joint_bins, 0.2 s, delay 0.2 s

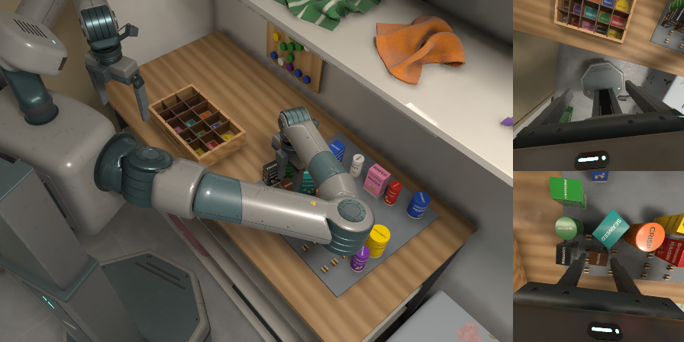R joints 66 79 -75 127 -98 86 76, 429 -429 101, 0 0 -100, -47 -88 0, 61. L joints 110 11 -71 136 -60 90 -52, 284 11 339, 0 0 -100, 0 -100 0, 128. Torso joints 689. Base. Camera -333 -711 1177, 55 28 -79, 46 -89 0

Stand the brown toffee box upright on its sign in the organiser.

133 128 122 127 128 126 128 121 128 128 128 128 128 128 128 255 127 128 128 128
